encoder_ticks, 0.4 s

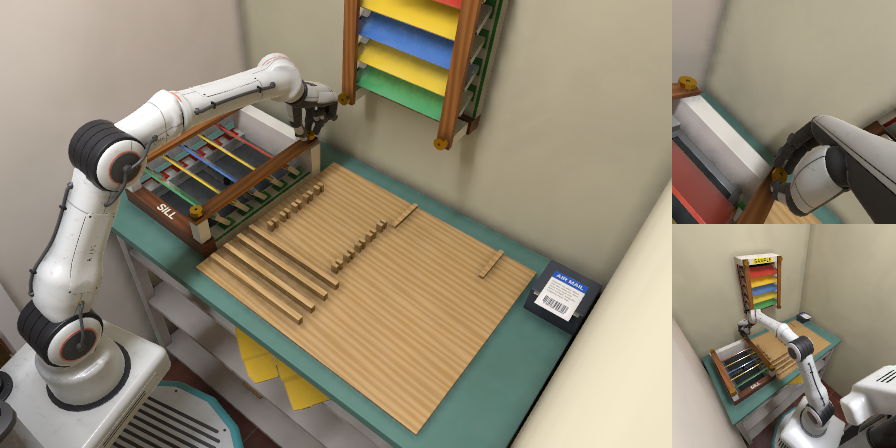R joints 15 27 73 0 47 -31, 801 -150 149, 7 -1 -100, 100 -6 7, 19, tips 22 46 175, 34 86 178, 8 87 177, -14 57 90, -30 56 81. Torso joints 347. Base. Camera -261 -710 1034, 64 28 -72, 42 -91 2
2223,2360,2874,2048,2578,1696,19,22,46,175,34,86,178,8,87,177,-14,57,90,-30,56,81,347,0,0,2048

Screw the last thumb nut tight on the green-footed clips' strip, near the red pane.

2189,2347,2892,1875,2559,1974,4,24,72,167,31,71,173,8,73,171,-14,58,83,-30,58,76,347,0,0,2048
